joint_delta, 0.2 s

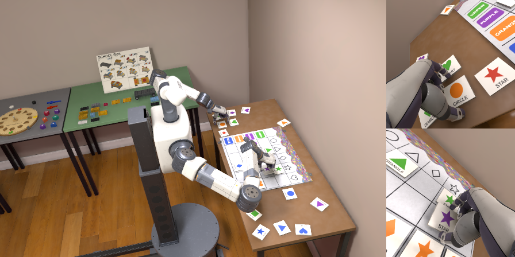R joints 67 41 -82 119 36 -81 75, 516 -105 44, 1 0 -100, 100 6 1, 34, tips 15 13 125, 15 81 126, 6 43 71, -10 40 63, -21 40 57. L joints 79 103 -107 134 41 -42 53, 373 394 27, 0 0 -100, -100 -1 0, 49, tips 15 -3 125, 15 -91 125, 6 -43 74, -10 -40 66, -22 -39 59. Torso joints 596. Base. Camera 47 -1416 1474, 6 78 -63, 98 -16 -11

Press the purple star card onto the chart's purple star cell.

R481481492489469480540496t500502500i500497500m500500500r500500500l500500500 L500500500501500500500500i500500501m500500500r500500500l500500500 B500500500
